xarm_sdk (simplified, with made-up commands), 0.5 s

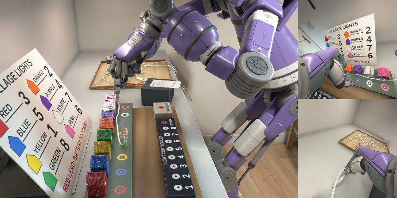R 551 69 37, 24 4 -97, 16 -99 0, 0, tips 13 43 125, 16 52 126, 6 45 65, -10 42 57. L 501 317 189, 10 -14 -99, -81 -58 0, 13, tips 17 -27 106, 17 -67 107, 6 -43 74, -10 -41 66. Base. Camera 469 1103 465, -4 -92 -40, -100 5 -1
right.set_servo_cartesian([551.4, 68.5, 36.5, -179.9, -14.0, 9.3])
right.set_gripper_position(0)
right.move_thumb(13.5, 43.4, 125.4)
right.move_index(16.4, 52.4, 125.8)
right.move_middle(6.4, 44.6, 65.4)
right.move_ring(-10.1, 41.9, 56.6)
left.set_servo_cartesian([501.2, 317.4, 189.0, 179.9, -9.9, -54.4])
left.set_gripper_position(112)
left.move_thumb(17.2, -27.5, 106.4)
left.move_index(17.3, -67.0, 107.4)
left.move_middle(5.8, -43.2, 74.1)
left.move_ring(-9.9, -40.7, 66.0)
base.move(0.0, 0.0, 0.0)

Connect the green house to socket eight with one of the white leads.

right.set_servo_cartesian([552.4, 67.0, 20.7, -180.0, -14.5, 8.4])
right.set_gripper_position(2)
right.move_thumb(16.3, 61.0, 119.6)
right.move_index(18.7, 37.8, 120.8)
right.move_middle(6.4, 44.8, 62.8)
right.move_ring(-10.1, 42.8, 55.6)
left.set_servo_cartesian([501.2, 317.4, 189.1, 179.9, -9.9, -54.4])
left.set_gripper_position(110)
left.move_index(17.1, -67.4, 107.3)
left.move_middle(5.8, -43.3, 74.3)
left.move_ring(-9.9, -40.5, 65.4)
